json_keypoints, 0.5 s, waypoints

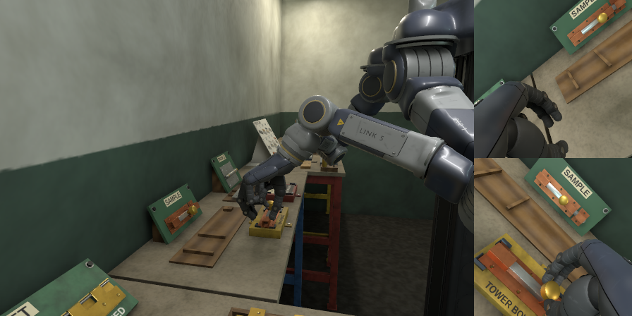R 404 -21 888, 0 2 -100, 98 20 0, 16, tips 8 30 123, 24 58 125, 6 63 125, -10 43 56, -22 42 51. L 374 279 960, 0 -1 -100, -100 0 0, 25, tips 15 -26 125, 24 -67 125, 7 -66 125, -10 -41 66, -21 -39 60. Base. Camera 258 921 1192, 26 -95 -17, -97 -26 -1
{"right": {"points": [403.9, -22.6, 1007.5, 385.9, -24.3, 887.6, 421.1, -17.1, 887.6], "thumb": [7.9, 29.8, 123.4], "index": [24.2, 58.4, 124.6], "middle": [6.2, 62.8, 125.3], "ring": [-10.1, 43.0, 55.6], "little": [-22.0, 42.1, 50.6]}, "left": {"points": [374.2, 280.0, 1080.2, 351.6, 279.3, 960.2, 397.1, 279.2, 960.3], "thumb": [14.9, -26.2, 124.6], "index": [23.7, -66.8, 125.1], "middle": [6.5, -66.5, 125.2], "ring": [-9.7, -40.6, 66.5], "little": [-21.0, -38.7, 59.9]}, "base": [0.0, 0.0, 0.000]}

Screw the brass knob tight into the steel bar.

{"right": {"points": [404.0, -24.8, 1005.8, 394.0, -25.1, 885.8, 414.0, -25.1, 885.8], "thumb": [24.3, 53.0, 115.2], "index": [21.5, 48.2, 120.7], "middle": [5.7, 49.0, 119.1], "ring": [-10.2, 43.3, 55.5], "little": [-21.3, 41.2, 51.4]}, "left": {"points": [374.3, 279.2, 1080.7, 352.0, 278.5, 960.6, 397.0, 278.5, 960.7], "thumb": [15.0, -25.5, 124.6], "index": [23.7, -66.9, 125.0], "middle": [7.3, -66.3, 125.1], "little": [-20.8, -38.6, 59.9]}, "base": [0.0, -0.1, 0.000]}
